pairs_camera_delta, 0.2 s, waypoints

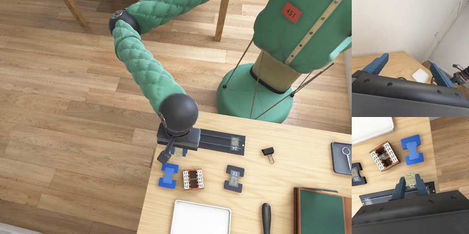R 9 107 620, 1 56 83, -98 -16 12, 26. L 369 300 325, -90 44 -3, -44 -89 15, 110. Camera 675, -6 -34 -94

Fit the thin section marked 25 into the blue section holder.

R: position x=-29 y=+57 z=-3 rotation rx=-0.8 ry=-0.1 rz=+0.1 grip=-6 | L: position x=+0 y=-1 z=+0 rotation rx=-0.1 ry=+0.0 rz=+0.0
